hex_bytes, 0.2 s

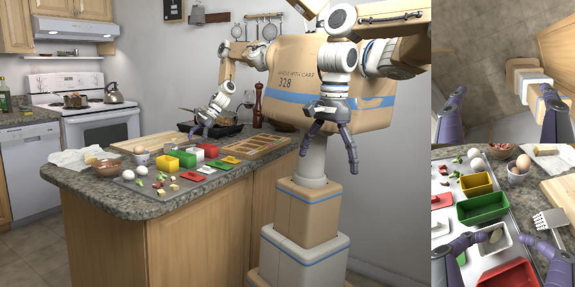R -102 382 1396, -55 78 -29, -49 -2 87, 48, tips 0 -33 131, 0 31 130. L 268 236 724, 0 100 0, -54 0 84, 126, tips 0 75 146, 0 -74 147. Base. Camera 1376, 0 27 96, 100 -1 0

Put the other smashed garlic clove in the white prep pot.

7EA8ED7DA81C73A7B2A0380080C7FB800800800805804801800800800000800800800800800800800800800
